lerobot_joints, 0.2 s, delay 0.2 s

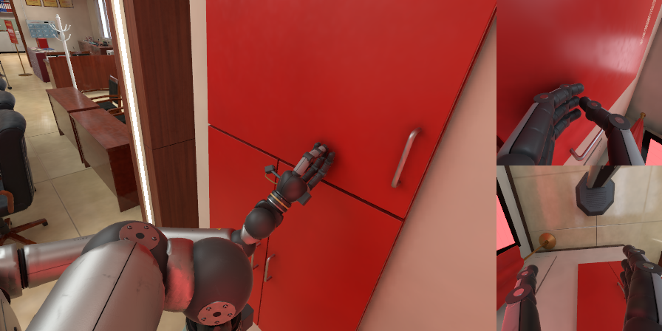R joints 4 145 40 122 -79 66 59, 336 -255 1425, 1 0 -100, 1 100 0, 126, tips 0 -75 145, 23 74 147, 0 74 147, -23 74 147. L joints 79 -3 -70 59 49 -14 -156, 786 -96 1596, 69 -17 70, -72 -10 68, 0, tips 0 8 145, 23 -2 146, 0 -6 147, -23 -3 146. Torso joints 867. Camera 230 -396 1879, 62 62 -48, 73 -68 6
{"right_j1.pos": 4.4, "right_j2.pos": 145.0, "right_j3.pos": 39.8, "right_j4.pos": 121.6, "right_j5.pos": -79.2, "right_j6.pos": 66.1, "right_j7.pos": 58.7, "right_grip.pos": 100, "right_thumb_x.pos": 0.0, "right_thumb_y.pos": -75.3, "right_thumb_z.pos": 145.1, "right_index_x.pos": 23.0, "right_index_y.pos": 73.6, "right_index_z.pos": 146.7, "right_middle_x.pos": 0.0, "right_middle_y.pos": 73.6, "right_middle_z.pos": 146.7, "right_ring_x.pos": -23.0, "right_ring_y.pos": 73.6, "right_ring_z.pos": 146.7, "left_j1.pos": 78.6, "left_j2.pos": -3.3, "left_j3.pos": -69.6, "left_j4.pos": 58.9, "left_j5.pos": 48.9, "left_j6.pos": -14.4, "left_j7.pos": -155.9, "left_grip.pos": 0, "left_thumb_x.pos": 0.0, "left_thumb_y.pos": 8.5, "left_thumb_z.pos": 144.9, "left_index_x.pos": 23.0, "left_index_y.pos": -2.4, "left_index_z.pos": 146.2, "left_middle_x.pos": 0.0, "left_middle_y.pos": -5.8, "left_middle_z.pos": 147.4, "left_ring_x.pos": -23.0, "left_ring_y.pos": -2.6, "left_ring_z.pos": 145.9, "t1.pos": 867.4}

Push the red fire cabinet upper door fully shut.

{"right_j1.pos": 4.0, "right_j2.pos": 145.2, "right_j3.pos": 39.6, "right_j4.pos": 121.3, "right_j5.pos": -79.1, "right_j6.pos": 65.9, "right_j7.pos": 58.6, "right_grip.pos": 100, "right_thumb_x.pos": 0.0, "right_thumb_y.pos": -75.3, "right_thumb_z.pos": 145.1, "right_index_x.pos": 23.0, "right_index_y.pos": 73.6, "right_index_z.pos": 146.8, "right_middle_x.pos": 0.0, "right_middle_y.pos": 73.6, "right_middle_z.pos": 146.8, "right_ring_x.pos": -23.0, "right_ring_y.pos": 73.6, "right_ring_z.pos": 146.8, "left_j1.pos": 79.6, "left_j2.pos": -6.4, "left_j3.pos": -69.0, "left_j4.pos": 51.5, "left_j5.pos": 48.5, "left_j6.pos": -12.6, "left_j7.pos": -154.6, "left_grip.pos": 0, "left_thumb_x.pos": 0.0, "left_thumb_y.pos": 5.3, "left_thumb_z.pos": 143.6, "left_index_x.pos": 23.0, "left_index_y.pos": -2.4, "left_index_z.pos": 146.3, "left_middle_x.pos": 0.0, "left_middle_y.pos": -2.7, "left_middle_z.pos": 146.2, "left_ring_x.pos": -23.0, "left_ring_y.pos": -2.2, "left_ring_z.pos": 145.7, "t1.pos": 867.4}
